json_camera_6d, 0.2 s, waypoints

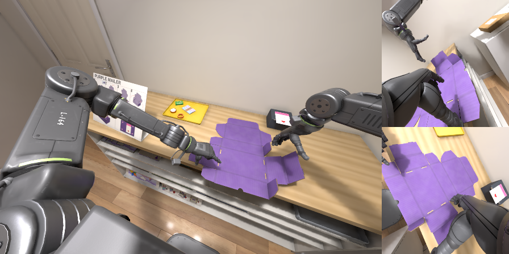R 350 94 460, 3 99 16, -4 -16 99, 81, tips 13 -32 89, 18 110 90, 3 111 91, -10 111 88, -26 105 70. L 72 150 535, 24 70 67, -97 15 20, 60, tips 13 10 103, 13 -88 104, 5 -37 66, -8 -34 58, -19 -32 56. Base. Camera 565, 0 -72 -70
{"right": {"position": [0.350, 0.094, 0.460], "rotation": [-0.999, 0.032, -0.031, -0.036, -0.161, 0.986], "gripper": 0.081, "thumb": [0.013, -0.032, 0.089], "index": [0.018, 0.110, 0.090], "middle": [0.003, 0.111, 0.091], "ring": [-0.010, 0.111, 0.088], "little": [-0.026, 0.105, 0.070]}, "left": {"position": [0.072, 0.150, 0.535], "rotation": [-0.042, 0.700, -0.713, -0.969, 0.146, 0.201], "gripper": 0.060, "thumb": [0.013, 0.010, 0.103], "index": [0.013, -0.088, 0.104], "middle": [0.005, -0.037, 0.066], "ring": [-0.008, -0.034, 0.058], "little": [-0.019, -0.032, 0.056]}, "base": [0.000, 0.000, 0.000]}

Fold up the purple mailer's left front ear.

{"right": {"position": [0.350, 0.094, 0.461], "rotation": [-0.999, 0.032, -0.031, -0.035, -0.161, 0.986], "gripper": 0.081, "thumb": [0.013, -0.031, 0.089], "index": [0.018, 0.110, 0.090], "middle": [0.003, 0.111, 0.091], "ring": [-0.011, 0.111, 0.088], "little": [-0.025, 0.105, 0.070]}, "left": {"position": [0.072, 0.150, 0.535], "rotation": [-0.042, 0.700, -0.713, -0.969, 0.146, 0.201], "gripper": 0.060, "thumb": [0.013, 0.010, 0.104], "index": [0.013, -0.089, 0.104], "middle": [0.005, -0.036, 0.062], "ring": [-0.008, -0.034, 0.056], "little": [-0.018, -0.032, 0.053]}, "base": [0.000, 0.000, 0.000]}
